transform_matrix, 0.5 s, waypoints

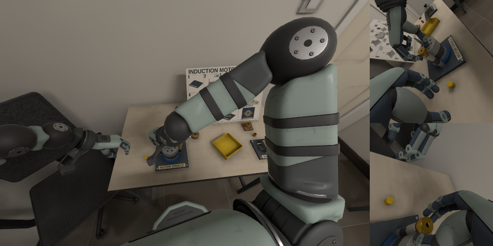R 398 13 108, 0 0 -100, 89 45 0, 28, tips 12 18 104, 20 59 105, 4 59 105, -8 35 47. L 402 164 110, -1 0 -100, -18 98 0, 31, tips 13 -17 104, 20 -61 106, 5 -61 105, -8 -33 55. Base. Head -16 51. Camera 127 -20 562, 61 -18 -78, -28 -96 0
right matrix: -0.449 0.893 0.004 0.398 0.893 0.449 0.002 0.013 -0.001 0.005 -1.000 0.108; gripper: 0.028; thumb: 0.012 0.018 0.104; index: 0.020 0.059 0.105; middle: 0.004 0.059 0.105; ring: -0.008 0.035 0.047
left matrix: -0.983 -0.185 -0.007 0.402 -0.185 0.983 -0.004 0.164 0.008 -0.003 -1.000 0.110; gripper: 0.031; thumb: 0.013 -0.017 0.104; index: 0.020 -0.061 0.106; middle: 0.005 -0.061 0.105; ring: -0.008 -0.033 0.055
base: 0.000 0.000 0.000
head: -0.282 0.885

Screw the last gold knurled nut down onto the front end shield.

right matrix: -0.993 0.118 0.007 0.399 0.118 0.993 -0.005 0.012 -0.007 -0.004 -1.000 0.107; middle: 0.005 0.060 0.105; ring: -0.008 0.034 0.055
left matrix: -0.983 -0.185 -0.008 0.402 -0.185 0.983 -0.004 0.164 0.008 -0.002 -1.000 0.110; index: 0.020 -0.061 0.105
